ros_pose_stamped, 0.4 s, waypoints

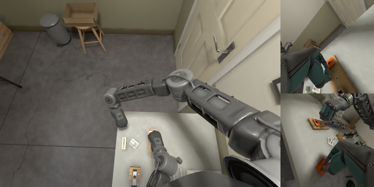R 373 12 26, 0 20 -98, -100 1 0, 2, tips 16 36 124, 16 61 125, 7 44 65, -10 42 58. L 191 -103 43, 9 18 -98, -90 43 0, 0, tips 18 -38 106, 19 -54 108, 7 -44 65, -10 -42 58. Base. Camera 209 -28 844, 31 -18 -93, -50 -87 0
right_pose: {position: {x: 0.3728, y: 0.0118, z: 0.0258}, orientation: {x: -0.699, y: 0.708, z: 0.072, w: 0.070}}
right_gripper: {position: 0.0020}
right_thumb: {thumb_x: 0.0161, thumb_y: 0.0356, thumb_z: 0.1237}
right_index: {index_x: 0.0156, index_y: 0.0611, index_z: 0.1245}
right_middle: {middle_x: 0.0068, middle_y: 0.0441, middle_z: 0.0652}
right_ring: {ring_x: -0.0100, ring_y: 0.0421, ring_z: 0.0576}
left_pose: {position: {x: 0.1911, y: -0.1034, z: 0.0432}, orientation: {x: -0.530, y: 0.841, z: 0.054, w: 0.089}}
left_gripper: {position: 0.0000}
left_thumb: {thumb_x: 0.0177, thumb_y: -0.0384, thumb_z: 0.1057}
left_index: {index_x: 0.0188, index_y: -0.0541, index_z: 0.1078}
left_middle: {middle_x: 0.0068, middle_y: -0.0442, middle_z: 0.0647}
left_ring: {ring_x: -0.0100, ring_y: -0.0419, ring_z: 0.0576}
base: {forward: 0.0000, left: 0.0000, turn_left: 0.000}

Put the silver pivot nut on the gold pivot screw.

right_pose: {position: {x: 0.3725, y: 0.0117, z: 0.0238}, orientation: {x: -0.699, y: 0.708, z: 0.071, w: 0.071}}
right_gripper: {position: 0.0000}
right_thumb: {thumb_x: 0.0152, thumb_y: 0.0394, thumb_z: 0.1227}
right_index: {index_x: 0.0163, index_y: 0.0572, index_z: 0.1235}
right_middle: {middle_x: 0.0067, middle_y: 0.0441, middle_z: 0.0651}
right_ring: {ring_x: -0.0100, ring_y: 0.0422, ring_z: 0.0576}
left_pose: {position: {x: 0.1911, y: -0.1034, z: 0.0512}, orientation: {x: -0.530, y: 0.841, z: 0.054, w: 0.089}}
left_thumb: {thumb_x: 0.0175, thumb_y: -0.0413, thumb_z: 0.1039}
left_index: {index_x: 0.0192, index_y: -0.0512, index_z: 0.1064}
left_middle: {middle_x: 0.0067, middle_y: -0.0441, middle_z: 0.0651}
left_ring: {ring_x: -0.0100, ring_y: -0.0411, ring_z: 0.0583}
